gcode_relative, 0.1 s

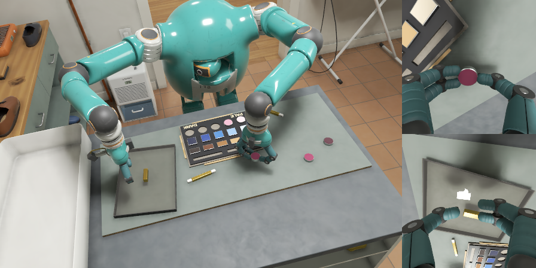R 554 -383 86, 0 0 -100, -99 -16 0, 27, tips 0 -23 129, 12 21 130, -12 22 130. L 590 20 45, 0 0 -100, 70 71 0, 24, tips 0 20 129, 12 -21 130, -12 -20 130. Base. Camera 1187 -213 877, -67 8 -74, 22 97 -10

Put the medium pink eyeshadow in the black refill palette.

T2 G91 G1 X-23.4 Y-9.7 Z-0.4 A0.0 B0.0 C0.0 S8.9
